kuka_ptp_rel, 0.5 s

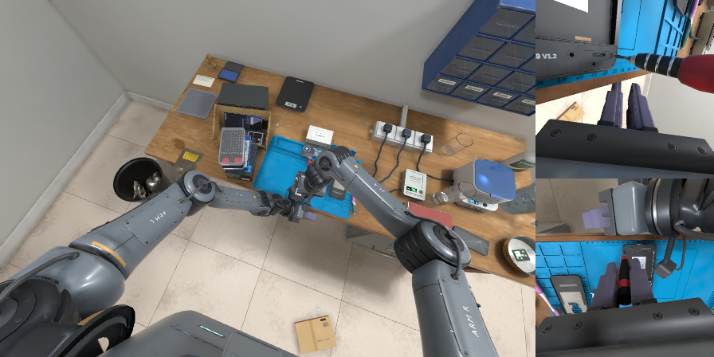R joints 60 11 -85 65 -76 -26 130, 486 -51 100, 0 0 -100, -17 99 0, 19. L joints 50 6 -127 52 13 13 -33, 435 -108 -13, 15 -80 -59, -6 -60 80, 12. Torso joints 528. Camera 213 19 885, 34 12 -93, 34 -94 0

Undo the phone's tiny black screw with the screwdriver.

R: PTP_REL {A1 -1.62, A2 -0.40, A3 2.94, A4 -0.99, A5 -1.11, A6 -2.48, A7 14.23}
R: GRIP(0.0)
L: PTP_REL {A1 -0.04, A2 -0.03, A3 0.00, A4 -0.08, A5 0.01, A6 0.04, A7 0.00}
